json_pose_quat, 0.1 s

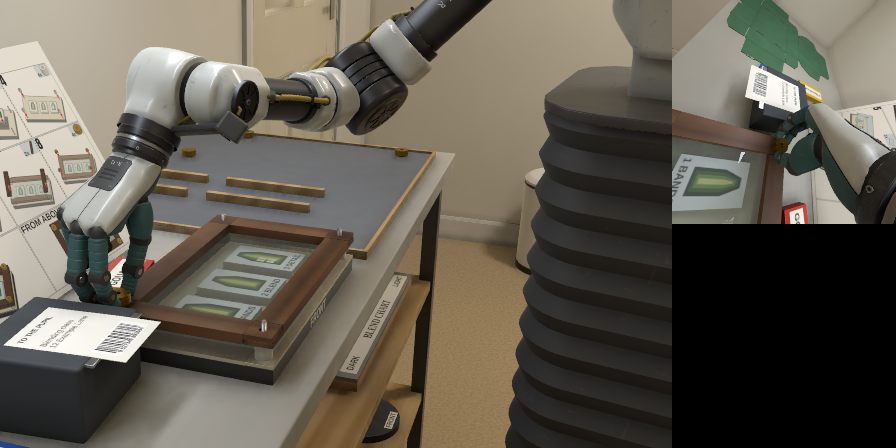R 504 -484 68, 0 0 -100, 99 -11 0, 15, tips 12 31 124, 24 62 125, 6 62 124, -10 40 59, -21 40 54. Base. Camera 1090 42 434, -84 -41 -35, -44 90 3
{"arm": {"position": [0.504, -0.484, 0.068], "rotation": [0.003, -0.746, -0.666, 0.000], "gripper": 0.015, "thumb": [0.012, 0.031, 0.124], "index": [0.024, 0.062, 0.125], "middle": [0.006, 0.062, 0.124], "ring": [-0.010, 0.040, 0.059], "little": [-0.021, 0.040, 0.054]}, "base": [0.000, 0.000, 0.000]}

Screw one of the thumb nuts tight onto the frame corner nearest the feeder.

{"arm": {"position": [0.505, -0.483, 0.068], "rotation": [0.002, -0.878, -0.479, 0.001], "gripper": 0.001, "thumb": [0.019, 0.056, 0.115], "index": [0.022, 0.049, 0.120], "middle": [0.005, 0.051, 0.120], "ring": [-0.010, 0.041, 0.057], "little": [-0.021, 0.041, 0.053]}}
